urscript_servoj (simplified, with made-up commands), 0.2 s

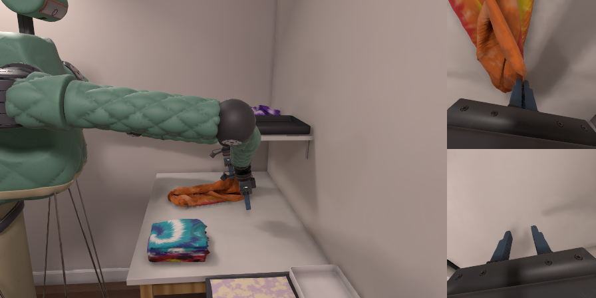R joints 86 8 -117 84 -103 60 -87, 790 140 872, 18 0 -98, 17 99 3, 40. L joints 36 55 -44 91 61 -78 9, 795 481 871, 16 -7 -99, 28 96 -2, 3. Torso joints 823. Base. Camera 443 -1067 1472, 19 94 -27, 98 -19 2
right: servoj([1.5047, 0.1407, -2.0472, 1.4655, -1.7990, 1.0411, -1.5226])
right: rq_move(161)
left: servoj([0.6209, 0.9563, -0.7640, 1.5942, 1.0699, -1.3644, 0.1507])
left: rq_move(249)
set_torso([0.823])
set_base([0.000, 0.000, 0.0000])

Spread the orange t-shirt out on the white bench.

left: servoj([0.6156, 0.9662, -0.7514, 1.5456, 1.0915, -1.3164, 0.0577])
left: rq_move(254)
set_base([0.000, 0.000, -0.0003])
